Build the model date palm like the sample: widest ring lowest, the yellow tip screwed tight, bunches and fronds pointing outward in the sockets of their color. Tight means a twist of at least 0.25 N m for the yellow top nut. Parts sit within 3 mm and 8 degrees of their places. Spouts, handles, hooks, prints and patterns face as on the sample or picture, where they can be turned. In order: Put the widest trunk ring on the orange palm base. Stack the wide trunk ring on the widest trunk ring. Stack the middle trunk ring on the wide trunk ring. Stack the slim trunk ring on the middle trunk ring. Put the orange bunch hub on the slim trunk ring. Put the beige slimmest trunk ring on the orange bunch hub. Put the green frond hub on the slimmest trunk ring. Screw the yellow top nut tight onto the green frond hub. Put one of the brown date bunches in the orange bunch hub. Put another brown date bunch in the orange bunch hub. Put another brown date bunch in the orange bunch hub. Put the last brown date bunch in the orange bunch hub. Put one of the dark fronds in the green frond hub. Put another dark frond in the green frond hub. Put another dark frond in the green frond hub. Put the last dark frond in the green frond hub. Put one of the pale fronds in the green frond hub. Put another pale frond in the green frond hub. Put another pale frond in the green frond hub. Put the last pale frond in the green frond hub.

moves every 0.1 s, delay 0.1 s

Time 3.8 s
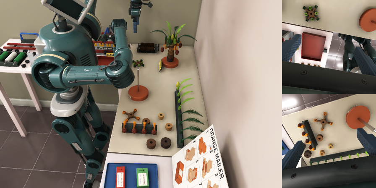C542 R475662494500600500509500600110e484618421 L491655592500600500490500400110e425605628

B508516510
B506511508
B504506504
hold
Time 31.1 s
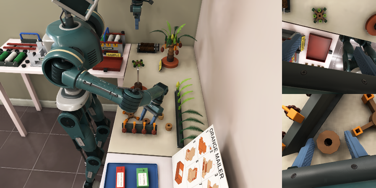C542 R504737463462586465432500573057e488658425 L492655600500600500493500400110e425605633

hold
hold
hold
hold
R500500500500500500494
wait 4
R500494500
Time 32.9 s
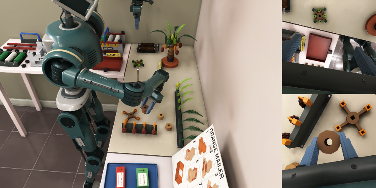C542 R502717476456586472447500585041e490650429 L492655600500600500493500400110e425605633

R494461541501538500500
R495462541501539500500
R496463541500539500500e501487498
R496463542500539501500e501486498
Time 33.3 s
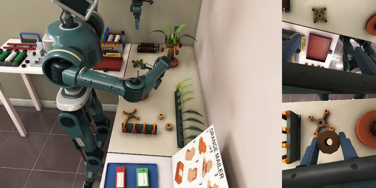C542 R500700494449586500500500600041e491645429 L492655600500600500493500400110e425605633

R496462543500538501500e500485497
R495462544501535500500e501484500
R494465545501530500500e503481507
R491477543500520500500e504488516
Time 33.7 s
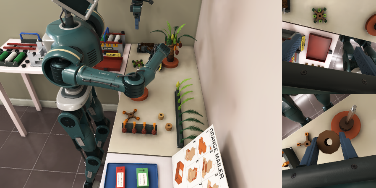C542 R498684513456586526551500586041e492638430 L492655600500600500493500400110e425605633

R488488539500510500500e505493524
R488501528e503499518
R491509516
R495508506
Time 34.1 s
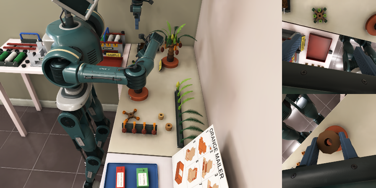C542 R493680527459586532562500578041e493637438 L492655600500600500493500400110e425605633

hold
hold
hold
R500505500
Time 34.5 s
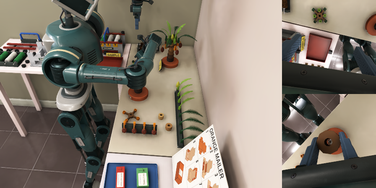C542 R492681528459585532562500578041e493637438 L492655600500600500493500400110e425605633

R500509500500499500500
R499512500
R500513500
R500514500
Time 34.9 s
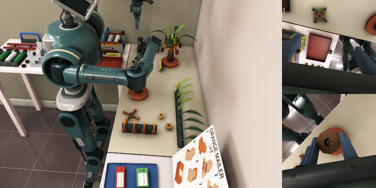C542 R492686528459585532561500579041e493640438 L492655600500600500493500400110e425605633

R500514500
R500520500500500499500
R500526500
R500529500
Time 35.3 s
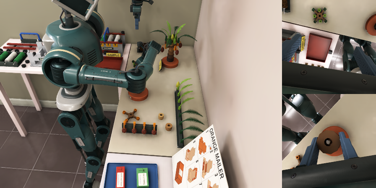C542 R492695528459586532561500579041e493644438 L492655600500600500493500400110e425605633

R500530500
R500531500
R500530500
R500528500
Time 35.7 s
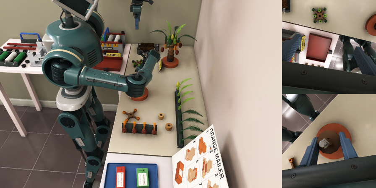C542 R492708528459586532562500579041e492651439 L492655600500600500493500400110e425605633

R500524499
R500518499
R500512500
hold
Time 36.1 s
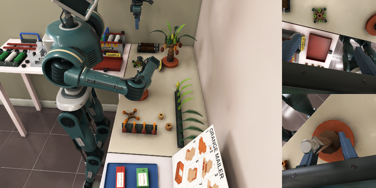C542 R492716528459586532562500579041e491656440 L492655600500600500493500400110e425605633

R500502500
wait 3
R500501500500500500513
hold
hold
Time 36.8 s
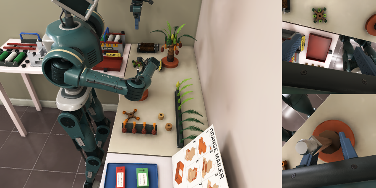C542 R492716528459585532562500579048e491656440 L492655600500600500493500400110e425605633

hold
R500498500
R503493497
R506487495
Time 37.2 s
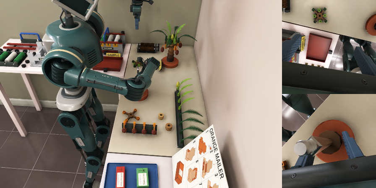C542 R492716528459585532561500579054e491655439 L492655600500600500493500400110e425605633

R505483496
R503483497
R505489492
R509496485500500500503
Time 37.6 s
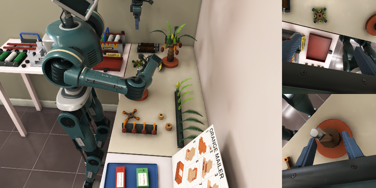C542 R494709526459586532561500579054e492652437 L492655600500600500493500400110e425605633

R515502474500502500500
R520506464500505500500e495498473
R524509457500508500500
R526511455500511500500
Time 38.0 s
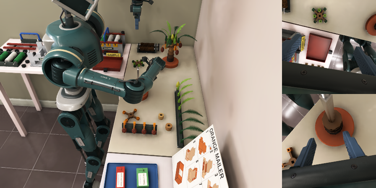C542 R501710513461586534565500576057e489651426 L492655600500600500493500400110e425605633

R526512455500513500500
R527512455500515500500
R528511455499516500500
R528511455499516500500
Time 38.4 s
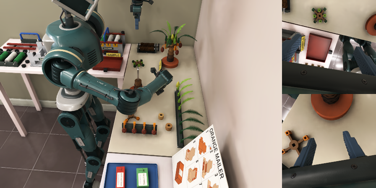C542 R513715494469585542580500561057e483653412 L492655600500600500493500400110e425605633

R527512455500516500500
R527512455500516500500
R527513455499516500500
R527513455499515500500
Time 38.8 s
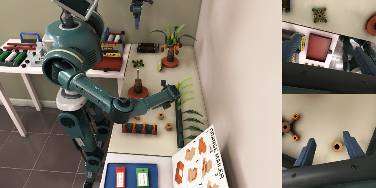C542 R525720475479585548592500540057e478655404 L492655600500600500493500400110e425605633

R526514458500512500500
R522515463500509500500
R515515474500506500500
R509512485499504499500
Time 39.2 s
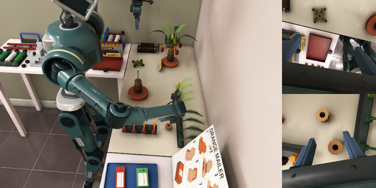C542 R535726458487585550597500524057e476658403 L492655600500600500493500400110e425605633

R504507493
hold
R500500500500500500500
R500500501
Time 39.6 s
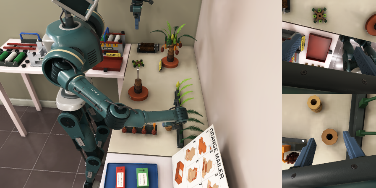C542 R537729455489586550598500522057e476658403 L492655600500600500493500400110e425605633

R500501501
R500505502e502499502
R500509503
R500513504500499500500
R499516504
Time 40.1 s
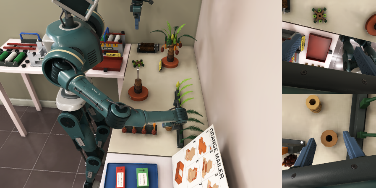C542 R537732456489586550597500522057e477659404 L492655600500600500493500400110e425605633

R499515504500499500500
R499512503500499500500
R499506502
hold
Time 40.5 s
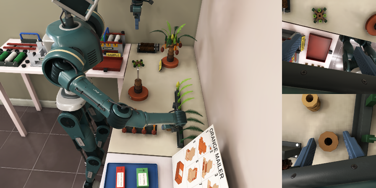C542 R537737457488586550597500524057e477662407 L492655600500600500493500400110e425605633

hold
R500500500500500500475
hold
hold
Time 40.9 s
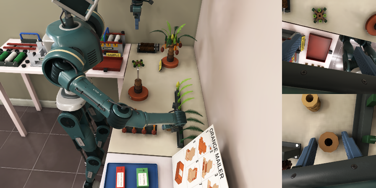C542 R536737457488586550597500524042e477662407 L492655600500600500493500400110e425605633

hold
R500500500500500500492
hold
hold
R500500500500500500504
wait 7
R498493501
R495485502
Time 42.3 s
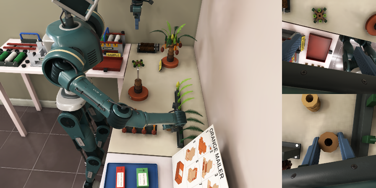C542 R536737458488586550597500524036e477662406 L492655600500600500493500400110e425605633

R489475505
R481468508
R475462513
R473459519
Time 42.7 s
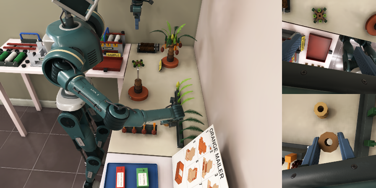C542 R530725460488586550597500523036e473655398 L492655600500600500493500400110e425605633

R474459524
R474462528501497501500
R474464532501490501500e506484503
R475467535500483500500e514484512
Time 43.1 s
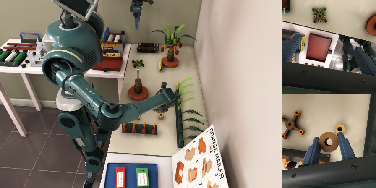C542 R519708471486586550596500527036e472647394 L492655600500600500493500400110e425605633

R476471539500476500500
R477474542500472501500
R479476544501469501500
R480478544501468500500
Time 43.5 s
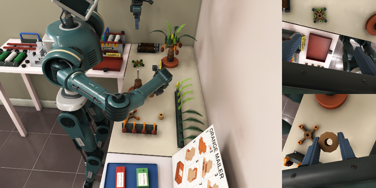C542 R508696488469586541580500559036e482643407 L492655600500600500493500400110e425605633

R480479544500467500500
R481480544500467500500
R482481545500468500500
R483481544500471500500
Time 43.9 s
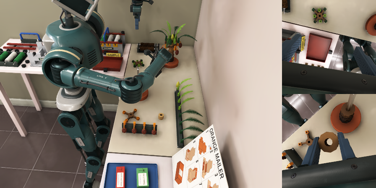C542 R500687506453586522542500591036e492640431 L492655600500600500493500400110e425605633

R483483542500475500500e508489557
R485488538500481500500e503489552
R489495529500487500500
R493501518501493500500
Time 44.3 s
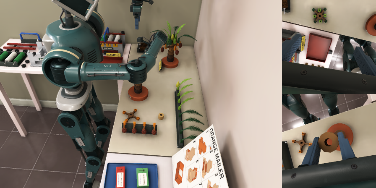C542 R493681524449586504509501600036e494636453 L492655600500600500493500400110e425605633

R497502508501497500500
hold
hold
hold
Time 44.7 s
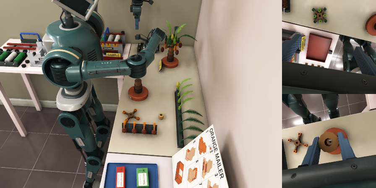C542 R492681527448586502505500600036e494636455 L492655600500600500493500400110e425605633

R500505500
R500509500500499500500
R500512500
R500512500
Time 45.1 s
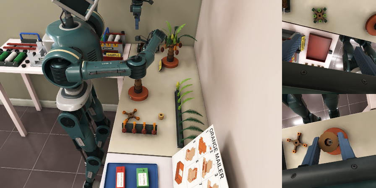C542 R492685527448586502504500600036e494638455 L492655600500600500493500400110e425605633

R500513500
R500515500
R500520500
R500526500
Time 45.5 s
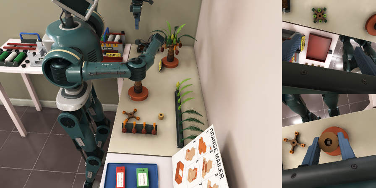C542 R492692527448586502504500600036e493642455 L492655600500600500493500400110e425605633

R500528500
R500529500
R500527500
R500524500
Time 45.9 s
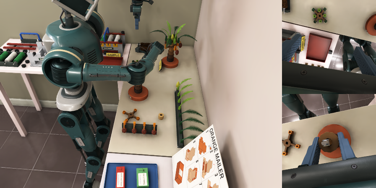C542 R492704527448585502504500600036e493648456 L492655600500600500493500400110e425605633

R500517500
R500511500
R500506500500500499500
hold
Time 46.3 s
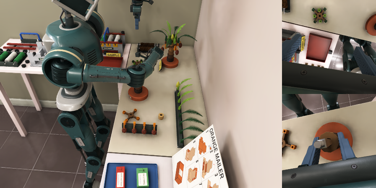C542 R492709527449586502504500600036e492651457 L492655600500600500493500400110e425605633

hold
R500500500
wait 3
R500500500500500500512
hold
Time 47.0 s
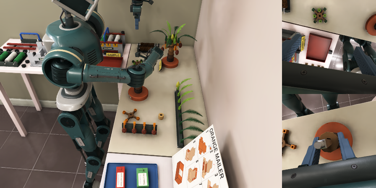C542 R492709527449586502504500600036e492651457 L492655600500600500493500400110e425605633

hold
hold
hold
R504495500
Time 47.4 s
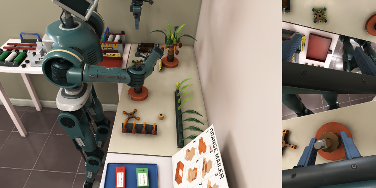C542 R492709527449586502504500600048e492651457 L492655600500600500493500400110e425605633

R508489500
R510485499
R510483499
R511482499
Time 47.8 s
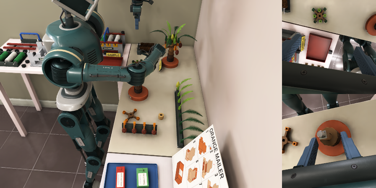C542 R496703527449586502504500600048e493648457 L492655600500600500493500400110e425605633

R511482497500500500497
R512484489500500500497
R513486479
R509498468500497503500
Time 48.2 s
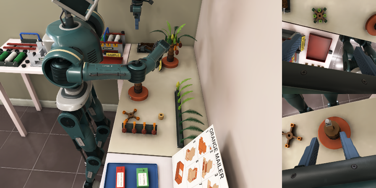C542 R501696522449586502504500600045e493644454 L492655600500600500493500400110e425605633

R502512459500493506500
R496519461499492507500
R494518469499492506500
R495515477499494505500
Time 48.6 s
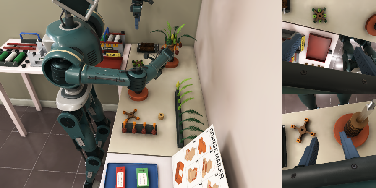C542 R500702506442581496493500600045e493648445 L492655600500600500493500400110e425605633

R496512482499495505500
R494515479499494506500
R492521473499492507500e498507491
R488528466499490507500e498504488
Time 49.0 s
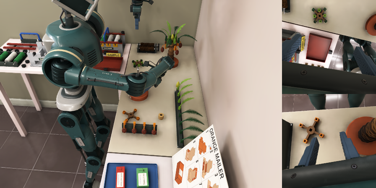C542 R498709497435576489484500599045e492652441 L492655600500600500493500400110e425605633

R485532462499491507500e496508483
R481535465499494505500
R480535471
R482528480
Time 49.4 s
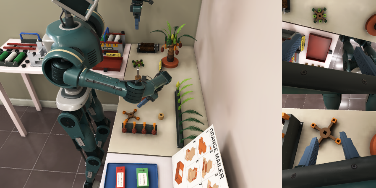C542 R490724482431571482475500597045e490657433 L492655600500600500493500400110e425605633

R485519489
R492510496
R497503499
hold
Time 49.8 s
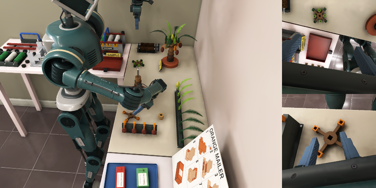C542 R486729479432571483475500597045e488660430 L492655600500600500493500400110e425605633

hold
R499504500
R496510499
R494514499
R495515499500499500500
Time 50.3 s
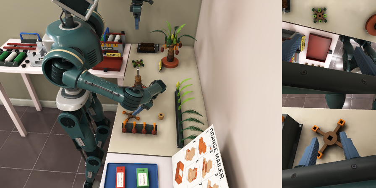C542 R485732479432571482475500597045e488662430 L492655600500600500493500400110e425605633

R495514499
R495512499
hold
R499502500
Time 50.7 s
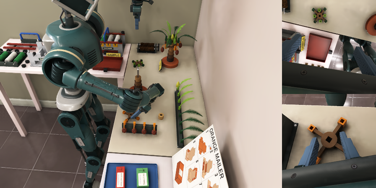C542 R483737478432571482474500597045e487664430 L492655600500600500493500400110e425605633

hold
R500500500500500500485
hold
hold
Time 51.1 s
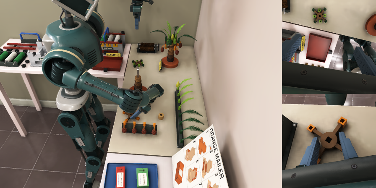C542 R483737479432571482474500597034e487664430 L492655600500600500493500400110e425605633

hold
R500501500500500500494
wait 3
R500495500
R500489500
R500483501
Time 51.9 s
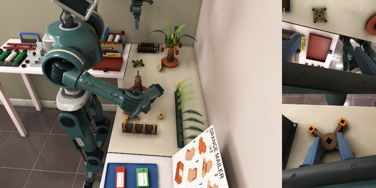C542 R483736478432571482474500597033e487663429 L492655600500600500493500400110e425605633

R501478502
R502467506
R502457510500501500500
R502451516500508500500e506475497
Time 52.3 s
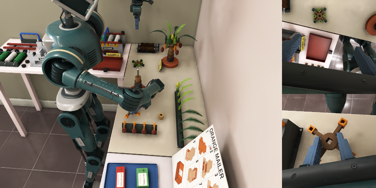C542 R483724480432571482474500597033e489657428 L492655600500600500493500400110e425605633

R503450521500515501500
R503456521500518501500
R503465519500518501500
R502476515500515501500
